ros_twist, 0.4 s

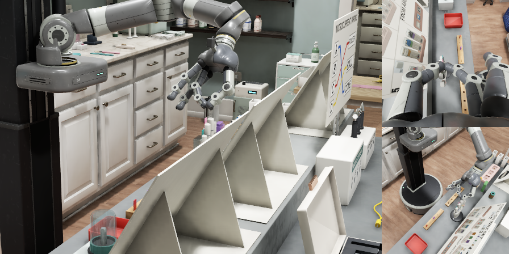R 720 -175 1121, 4 -64 -77, -100 -2 -4, 0, tips 0 -13 174, 30 95 176, 0 6 175, -30 94 176. Camera 1469 -1715 1536, -44 85 -27, 88 47 2

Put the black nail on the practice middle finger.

twist: {linear: {x: 0.009, y: 0.001, z: -0.030}, angular: {x: 0.00, y: 0.00, z: 0.00}}
gripper: {position: 0.000}
thumb: {thumb_x: 0.000, thumb_y: 0.000, thumb_z: 0.000}
index: {index_x: 0.000, index_y: 0.000, index_z: 0.000}
middle: {middle_x: 0.000, middle_y: 0.000, middle_z: 0.000}
ring: {ring_x: 0.000, ring_y: 0.000, ring_z: 0.000}
